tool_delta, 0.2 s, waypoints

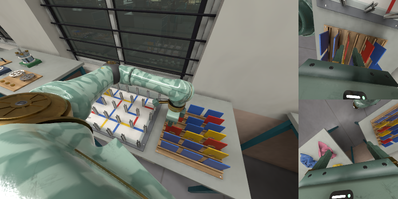R 529 132 -95, 0 100 0, -76 0 65, 110. L 109 456 266, -1 100 0, 36 0 93, 28. Base. Head 41 48. Camera 592, 0 74 67, 100 0 0

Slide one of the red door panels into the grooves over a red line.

R500500500500500500500 L479498505500499501499 B500500500
